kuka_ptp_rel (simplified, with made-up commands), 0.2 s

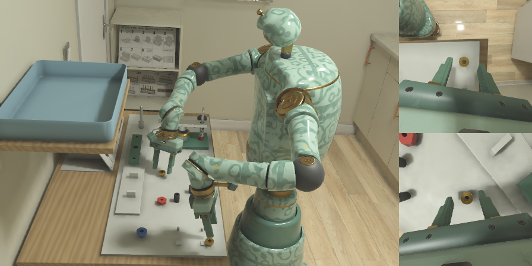R joints 86 -6 -96 68 -124 80 -6, 486 138 46, 12 23 -97, 87 -50 -1, 50. L joints 55 85 -57 107 127 -121 -132, 333 490 84, -25 7 -97, 25 97 0, 51. Torso joints 347. Base. Camera 474 1469 964, -7 -86 -50, -100 5 7

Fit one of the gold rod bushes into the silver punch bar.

R: PTP_REL {A1 -0.69, A2 -0.17, A3 -0.34, A4 -0.43, A5 -0.25, A6 -0.66, A7 0.16}
